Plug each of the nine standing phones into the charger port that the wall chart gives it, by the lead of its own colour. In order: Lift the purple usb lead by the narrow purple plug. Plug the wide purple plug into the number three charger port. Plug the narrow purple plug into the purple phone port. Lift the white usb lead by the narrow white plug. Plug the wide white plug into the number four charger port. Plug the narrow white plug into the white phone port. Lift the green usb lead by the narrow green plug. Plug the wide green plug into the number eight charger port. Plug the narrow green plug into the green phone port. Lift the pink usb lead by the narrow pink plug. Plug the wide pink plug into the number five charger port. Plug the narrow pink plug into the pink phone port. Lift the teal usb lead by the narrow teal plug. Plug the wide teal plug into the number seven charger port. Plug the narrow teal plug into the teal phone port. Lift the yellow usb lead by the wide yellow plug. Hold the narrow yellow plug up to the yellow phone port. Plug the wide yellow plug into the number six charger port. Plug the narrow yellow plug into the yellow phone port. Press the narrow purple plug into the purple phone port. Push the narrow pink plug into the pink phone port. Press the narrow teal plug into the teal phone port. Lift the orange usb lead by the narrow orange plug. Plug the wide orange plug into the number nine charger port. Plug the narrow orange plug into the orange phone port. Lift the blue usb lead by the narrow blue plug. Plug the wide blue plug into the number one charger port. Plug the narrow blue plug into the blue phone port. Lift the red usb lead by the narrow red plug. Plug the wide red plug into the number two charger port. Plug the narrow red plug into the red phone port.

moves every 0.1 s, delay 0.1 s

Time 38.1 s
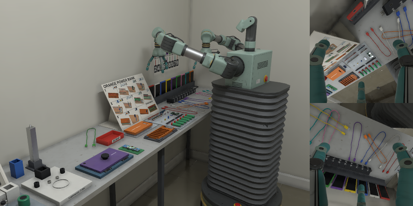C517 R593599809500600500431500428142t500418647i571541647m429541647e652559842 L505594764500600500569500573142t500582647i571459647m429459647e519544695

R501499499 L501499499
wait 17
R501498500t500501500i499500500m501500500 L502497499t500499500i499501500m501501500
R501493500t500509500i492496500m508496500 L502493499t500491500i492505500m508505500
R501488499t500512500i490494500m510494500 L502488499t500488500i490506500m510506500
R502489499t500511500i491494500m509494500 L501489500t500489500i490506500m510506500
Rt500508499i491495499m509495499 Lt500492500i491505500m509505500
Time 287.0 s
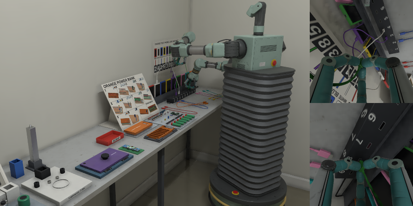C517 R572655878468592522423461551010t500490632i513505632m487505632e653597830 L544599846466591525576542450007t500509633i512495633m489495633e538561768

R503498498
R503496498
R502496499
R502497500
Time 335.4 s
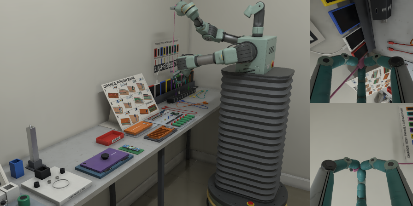C517 R535492788471493595451586491002t500487636i508502633m495504627e593533775 L532619794427565518564576485015t500514633i514493633m485493633e545576721

Lt500495499
Lt500495500i500499500
hold
Lt500496500
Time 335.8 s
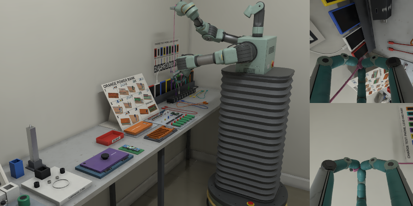C517 R535492788471493595451586491002t500487636i508502633m495504627e593533775 L532619794427565518564576485013t500508633i515491633m484492633e545576721

Lt500498498i495503497m506502497
Lt500492493i486508490m515508490
Lt500487488i479512482m522512482
Lt500485487i477513480m523512480
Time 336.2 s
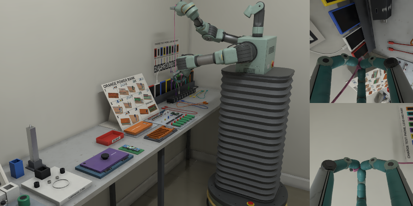C517 R535492788471493595451586491002t500487636i508502633m495504627e593533775 L532619794427565518564576485010t500506632i514492632m485492632e545576721

hold
Lt500486488
Li477513479
hold
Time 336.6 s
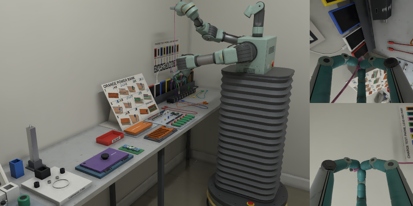C517 R535492788471493595451586491002t500487636i508502633m495504627e593533775 L532619794427565518564576485009t500505631i514492633m485492633e545576721

hold
Lt500493495i487507491m513507491
Lt500500501i499500500m501500500
Lt500502500i501499500m499499500
Lt500503500i503498500m497498500
Lt500505500i504498500m496498500
Lt500513501i507496500m493496500
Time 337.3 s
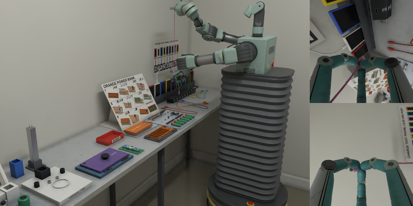C517 R535492788471493595451586491002t500487636i508502633m495504627e593533775 L532619794427565518564576485013t500507631i516491633m484491633e545576721

Lt500517502i509495500m491494500
Lt500515501i506497500m494496500
Li502499500m499499500
hold
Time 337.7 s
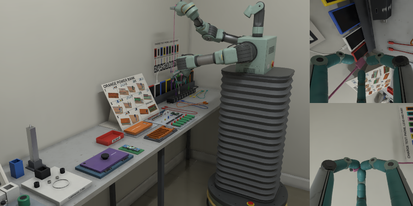C517 R535492788471493595451586491002t500487636i508502633m495504627e593533775 L532619794427565518564576485036t500524633i524487633m476486633e545576721

hold
hold
hold
hold
